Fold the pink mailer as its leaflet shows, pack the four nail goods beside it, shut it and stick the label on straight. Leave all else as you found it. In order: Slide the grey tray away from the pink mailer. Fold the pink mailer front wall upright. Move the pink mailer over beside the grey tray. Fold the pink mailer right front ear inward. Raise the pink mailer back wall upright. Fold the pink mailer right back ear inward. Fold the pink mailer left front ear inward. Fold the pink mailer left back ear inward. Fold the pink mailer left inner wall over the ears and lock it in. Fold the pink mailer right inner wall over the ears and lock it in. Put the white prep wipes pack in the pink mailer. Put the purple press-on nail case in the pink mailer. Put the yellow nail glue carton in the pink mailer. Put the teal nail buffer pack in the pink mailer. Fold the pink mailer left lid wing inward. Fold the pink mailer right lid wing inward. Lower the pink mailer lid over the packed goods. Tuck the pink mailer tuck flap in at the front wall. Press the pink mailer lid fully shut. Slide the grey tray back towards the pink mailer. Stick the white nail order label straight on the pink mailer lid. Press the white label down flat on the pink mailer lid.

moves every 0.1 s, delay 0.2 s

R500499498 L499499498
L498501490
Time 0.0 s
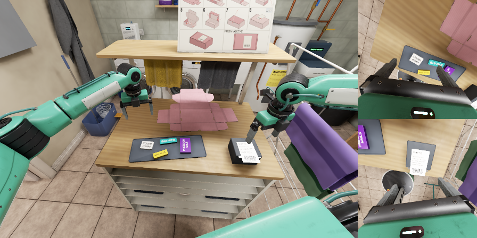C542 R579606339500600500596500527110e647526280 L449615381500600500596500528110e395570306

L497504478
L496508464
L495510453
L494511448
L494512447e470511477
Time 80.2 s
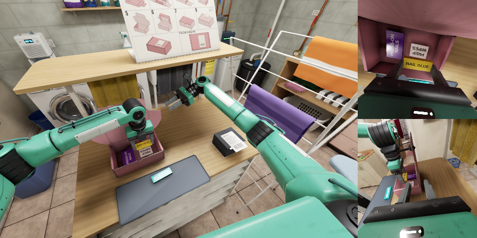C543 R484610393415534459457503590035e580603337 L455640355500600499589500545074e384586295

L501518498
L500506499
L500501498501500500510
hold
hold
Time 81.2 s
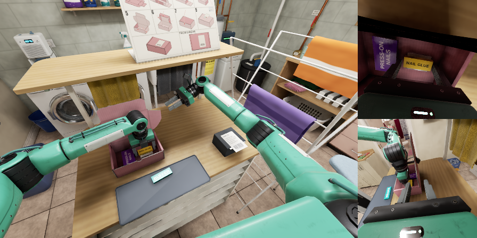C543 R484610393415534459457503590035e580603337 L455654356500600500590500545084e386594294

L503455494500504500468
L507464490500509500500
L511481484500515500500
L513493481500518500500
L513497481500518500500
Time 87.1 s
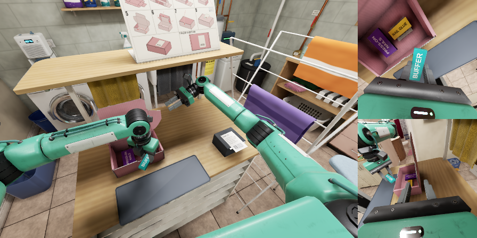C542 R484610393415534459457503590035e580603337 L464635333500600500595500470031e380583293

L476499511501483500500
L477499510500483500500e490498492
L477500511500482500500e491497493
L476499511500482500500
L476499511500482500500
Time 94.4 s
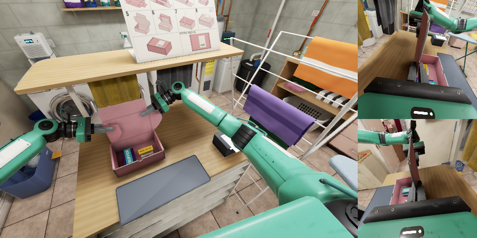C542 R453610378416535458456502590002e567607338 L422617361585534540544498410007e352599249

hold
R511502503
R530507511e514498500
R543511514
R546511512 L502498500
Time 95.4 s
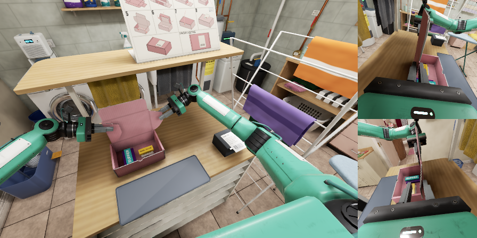C542 R474616381416534459456500590030e581610334 L423617361585534539543498410007e352599249

R483501472e499506496
R483500482500499501477 L501499499503498501500
R489503495 L503500496508499504500e498500495
R496506500500500500500 L504500494513499506500e497501491
R501508496 L505501493516499507500e497503488
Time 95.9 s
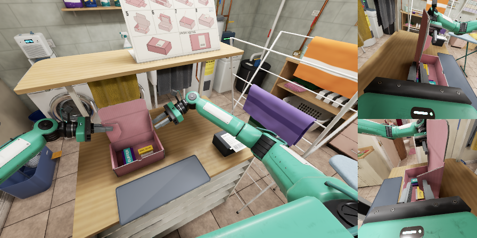C542 R469617368416534459456500590026e586613330 L422616362585534541544500410007e352599249

R504509492 L506502490517500508500e498506487
R504511492 L505503490517500508500
R503512493 L504504493516500507500
R503513494 L503504496513500506500
R503514494 L502504499510499505500
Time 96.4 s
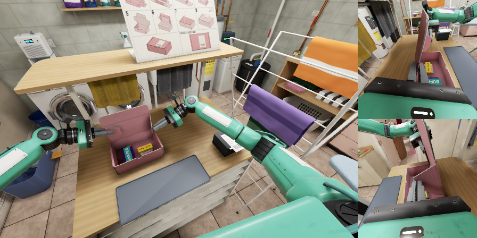C542 R469622366416534459456500590003e586615329 L424618358580532551542530415007e350600242

R503515495 L501504500509499504500
R507505495500501499500 L502505498511499505500
R516485496500504497500 L503508496515499507500
R520469494500508495500 L503510494517499508500e504512489
R517463491501510493500 L504512493517500509500
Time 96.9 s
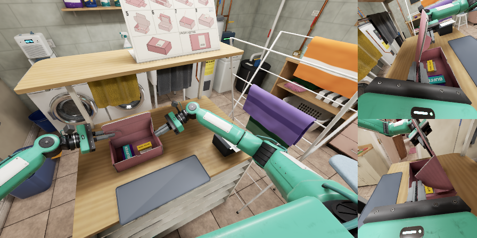C542 R471628363416535459457500590003e588619326 L425620356577529557538551423007e351604237

R509466490500511491500e524473506 L503511495516500508500
R500469489500513490500 L502511497515500507500
R491475488500513490500 L501510497513500506500
R484482486500513490500 L502508496510500505500
R477489484500514490500 L501505496507500503500
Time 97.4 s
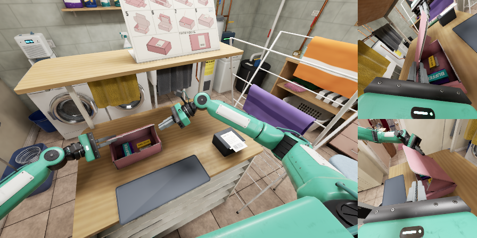C542 R477611359415548476476505597003e603606327 L426625354573522565528577443007e354612231

R470496484500514490500 L500502498
R466500485500513490500
R465500486501514490500
R466501486501514490500
R467500485500514490500
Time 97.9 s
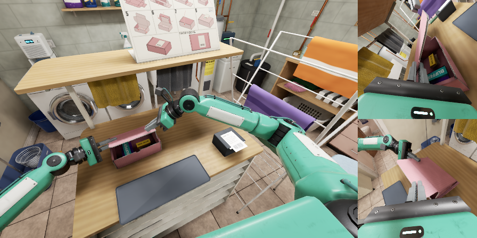C542 R463607351423563497502507600003e593598336 L426628353571519567524584451007e356616229

R466501485500514490500
R465503484500514490500
R466506483500513491500
R467509484501511492500
R478513484501507494500
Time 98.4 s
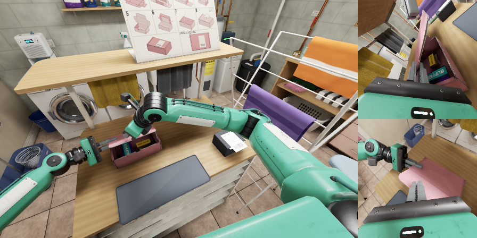C542 R446608344437576515526504596003e566593344 L427628353572519567524584451007e356616228

R493517483500503498500
R502521484e500511496
R502524484
R499527486
R498530492
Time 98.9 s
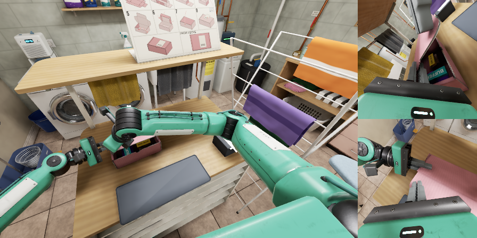C542 R434616335448582524541499591002e550595344 L427628353572519567523584451007e357616228

R499529501
R500528507
R499523513
R497515518
R497511515 L502499498503500500500
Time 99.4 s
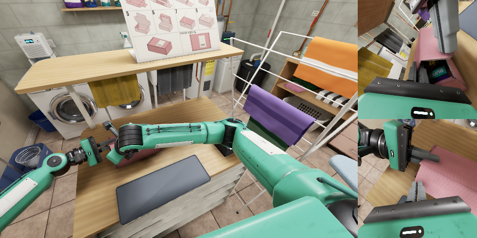C542 R433630334447582524540499592003e551602341 L427629353571519567523584451007e356616228

R500510506 L504504495508500502500
R503509499 L505507493510501504500
R505505497 L505508493511501504500
R505501496 L504509494510501504500e514518491
R504500497 L504510494509501504500
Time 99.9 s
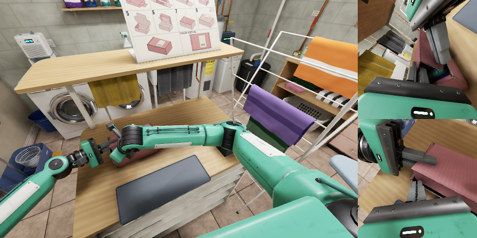C542 R432637338447582523540500592003e552605339 L427630352570516569520589460007e359620226

R503499498 L503508496507500503500
R502499499 L503505497
hold
hold
hold
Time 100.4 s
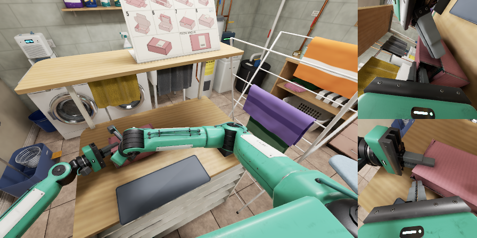C542 R433638337448582523540500592003e552606339 L428634351570510571514595472007e364627222

hold
R503499500
hold
hold
hold
R508483498
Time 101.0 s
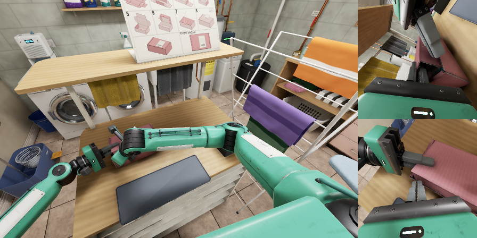C542 R433638337447582523540500592003e553606339 L428634351570511571514595472007e364627222

R514469500e509483509
R516471512500499500500
R516481526500498500500
R514490536500498500500
R513496540500497500500 L501500499500500500513
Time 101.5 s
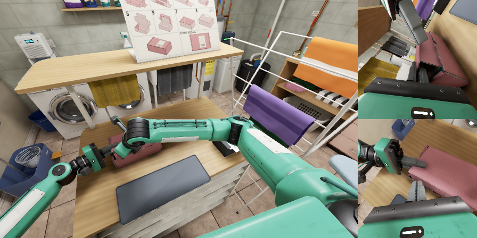C542 R439627341447582523539500592003e557600342 L428634351570510571514595472007e364627223

R512505534 L500500498
R511510523500499500500 L497499496
R508507512 L486497484
R504503504 L473495472
L466494464
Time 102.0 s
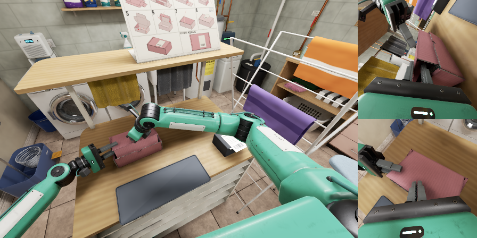C542 R445628358446582520536500593003e565597343 L426634349570511571514595472020e364627221

R500502498 L466494465500500500540
R501510495 L481495476495499500540e491486476
R502518492 L497497489489497500540
R502519493 L504497495485496500531
R502517494 L505496494483495501500
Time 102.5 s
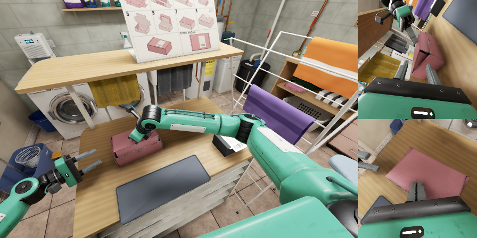C542 R445631358447582521536500593003e566598343 L412632335569513571514594469049e360621204

R501513495 L505496492482494501500
R500510495 L504496492482495500500
R500506497 L504496492482495500500
R501503499 L505496491482495501500
L506497491482495500500
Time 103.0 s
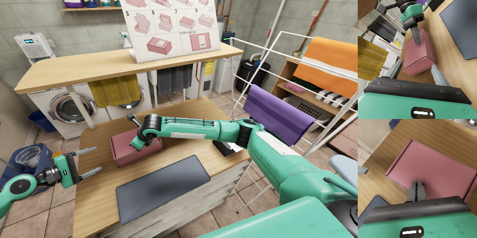C542 R445640355447582521536500593003e567603340 L414630331562538569519578441080e346598207

R502498500 L509498490482494500500
R507488503 L517501486483494501500e499497512
R515476506501500500506 L527503482482494501500
R527469507503499500500e523480505 L535505480482494500500
R538471504506497499500e534479503 L541507477483495500500
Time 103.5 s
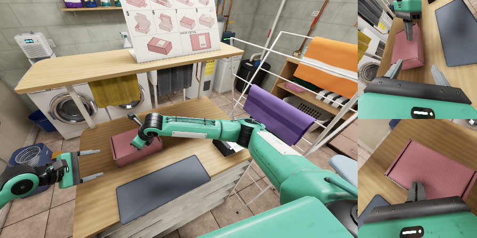C542 R447637356447582521536499593003e568603340 L420630325554560559526555421080e343589212

R547481501511496498500 L543508476483495501500
R552492497515495498500 L543509476482495501500
R555498495517494498500 L544509478482495500500
R554500494516494497500 L546510482483495500500
R554500494516495497500 L548510491486496501500
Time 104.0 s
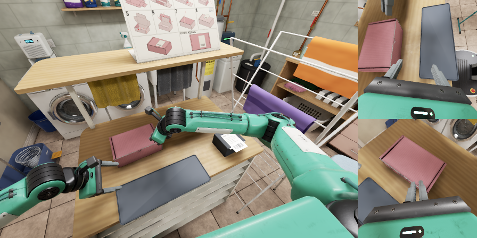C542 R470626357447578533529480594009e589594339 L442635313548577542535527410080e347600225

R553499494516495497500 L548510502490497501500
R553499494516494497500e553484468 L547511511493498500500
R553500495517494497500 L546511517494498500500
R552502500517495498500 L545511520495498500500
R552505505516495498500 L545512520496499500500
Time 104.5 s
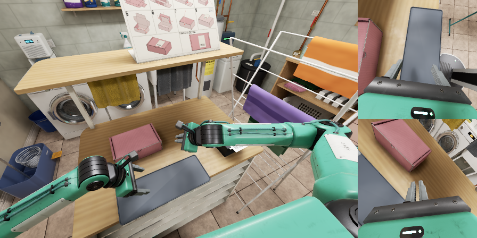C542 R500626355447568551518450585009e619589325 L467641313546584527541507409080e363617250

R552505505516494497500 L542516519496499500500
R552504503516494497500 L538520518497499500500
R552502499516495498500 L524523510498499500500
R551500495515496498500 L508523503
R544497491514496498500 L499517500
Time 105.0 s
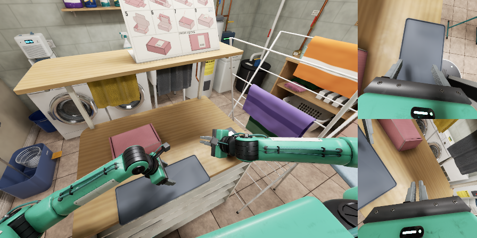C542 R529629357443552564506426567009e643578299 L490650324545587521543500410080e385627269

R538496489513496498500 L497511500
R536495489512496498500 L498507501
R536493488512496498500 L498503503
R535492486512496498500e505474472 L497501504
R535493487513496498500e505478472 L495501507500499500500
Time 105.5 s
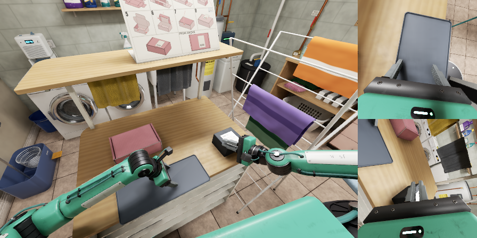C542 R553628352440538570499412547009e654559278 L490658325545586522543500410080e387630268

R538494490514495498500 L493501510500498500500
R538496491513495498500 L492501513500497500500
R531497493511496498500 L490501518500495500500
R522498495508497499500 L488501522500494500500
R511499497504498499500 L487501524500493500500
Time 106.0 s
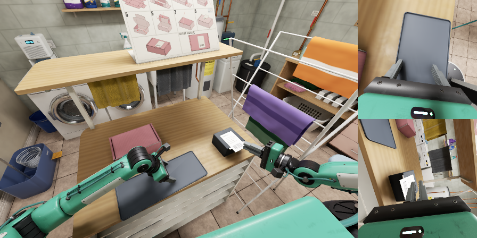C542 R574626346436524573492403524009e656546264 L488658331545586523546500411080e387629269

L487501523500493500500
L489501520500494500500
L491500515500496500500
L495495507
L499491501500499500500
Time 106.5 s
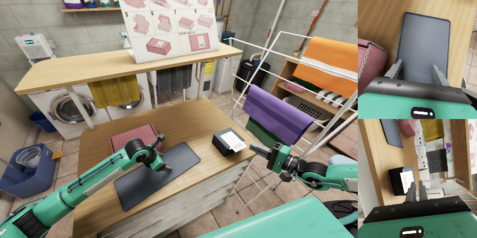C542 R578626346434520572490402519009e656543263 L482658343542586528556500417080e387628271

hold
L500496498
hold
L499499499
hold
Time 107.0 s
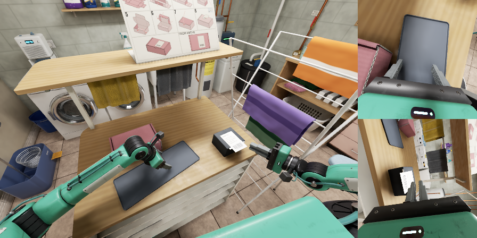C542 R578626345434520572490402519009e656543262 L481656344541586529557500418080e387627272

hold
R498499499
hold
R498498499
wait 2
R500501499500500500519
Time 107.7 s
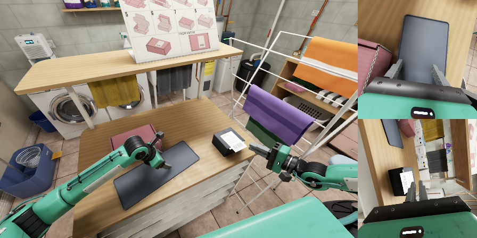C542 R578626345434520572490402519009e656543262 L481656344541586529557500418080e387627271

R500509500
R500518501
R500523503
R500525505
R497521509
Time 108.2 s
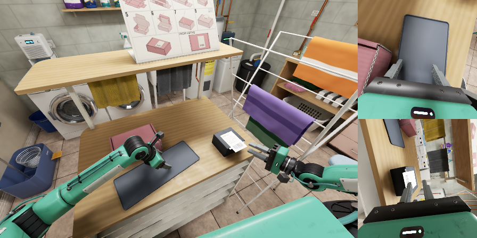C542 R578630346434520572490402519028e656546265 L481656344541586529557500418080e387627272

R493515514
R492507514
R494501510
R497498504
hold
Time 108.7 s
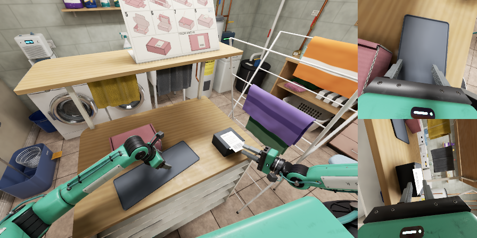C542 R576640352434520572490402519028e655556274 L481656344541586529557500418080e387627271

hold
R499499499500500500472
hold
hold
hold
